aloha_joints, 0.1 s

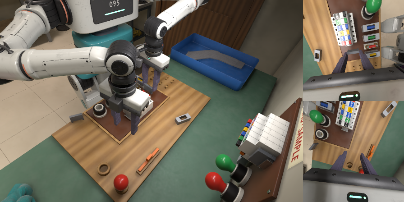R joints 91 44 -81 89 -89 99 -60, 507 -247 140, -1 1 -100, 97 26 -1, 56. L joints 103 10 -102 98 -78 80 -1, 390 -14 100, -1 1 -100, -100 -6 1, 47. Torso joints 321. Base. Camera 765 -440 613, -43 52 -74, 71 70 8
[1.799, 0.179, -1.774, 1.719, -1.360, 1.390, -0.017, 0.36, 1.584, 0.776, -1.422, 1.559, -1.552, 1.730, -1.049, 0.44, 0.321, 0.000, 0.000, 0.000]

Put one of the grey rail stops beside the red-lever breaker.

[1.776, 0.129, -1.806, 1.638, -1.380, 1.357, -0.015, 0.29, 1.593, 0.753, -1.431, 1.366, -1.585, 1.729, -1.301, 0.44, 0.320, 0.000, 0.000, 0.000]
